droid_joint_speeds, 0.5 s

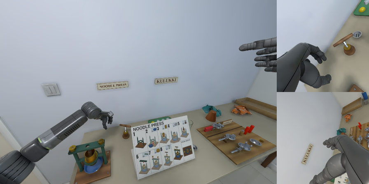R joints 33 131 18 126 -87 58 -30, 354 -299 695, 87 45 -21, 43 -89 -15, 96, tips 15 -12 123, 21 106 124, 4 106 125, -13 107 122, -28 104 102. L joints 62 41 -54 90 51 -73 29, 584 227 217, -1 0 -100, -99 17 1, 39, tips 15 -20 124, 24 -73 125, 6 -74 125, -10 -40 66, -22 -39 59. Torso joints 367. Base. Camera 85 1 694, 91 2 -40, 2 -100 0

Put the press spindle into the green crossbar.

[0.00, 0.00, 0.00, 0.00, 0.00, 0.00, 0.00, 0.00, 0.000, 0.000, 0.000, 0.000, 0.000, 0.000, 0.000, 0.000, 0.000, 0.000, 0.000, 0.000, 0.000, 0.000, 0.000, 0.17, -0.58, -0.10, -0.76, -0.11, 0.18, -0.21, 0.60, 0.000, 0.000, 0.000, 0.000, 0.000, 0.000, 0.000, 0.000, 0.000, 0.000, 0.000, 0.000, 0.000, 0.000, 0.000, 0.000, 0.000, 0.000, 0.000]
